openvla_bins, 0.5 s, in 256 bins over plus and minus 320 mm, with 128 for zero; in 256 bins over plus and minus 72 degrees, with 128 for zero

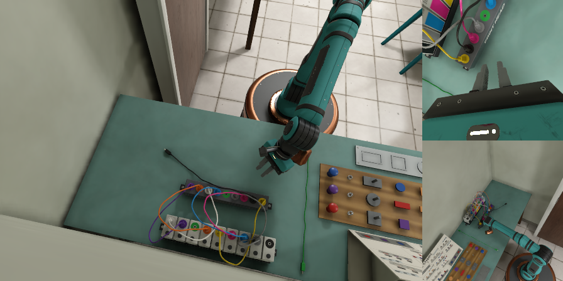R 185 109 928, -37 57 73, -49 -79 37, 21. Camera 1002, 2 -42 -91

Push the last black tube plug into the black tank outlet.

98 111 136 123 194 199 71
